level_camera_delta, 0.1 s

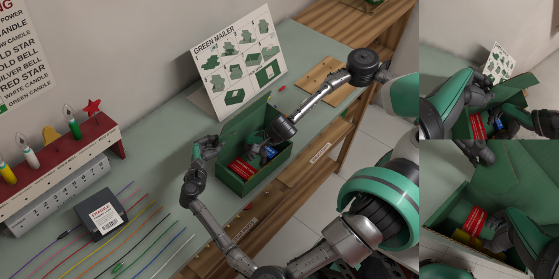R 154 1084 823, 11 99 -13, -66 17 73, 29, tips 15 25 125, 21 69 126, 4 69 126, -13 70 122, -28 72 109. L 33 975 808, 79 16 59, 60 3 -80, 0, tips 16 -42 124, 23 -57 124, 5 -57 122, -11 -55 119, -27 -58 109. Base. Camera 1142, 0 76 64, 100 0 0

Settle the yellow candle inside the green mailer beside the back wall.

R505503495491502492501t500500500i500500500r500500500 L500501500500500500500t499473486i497516493m500504499r500504499l500500500
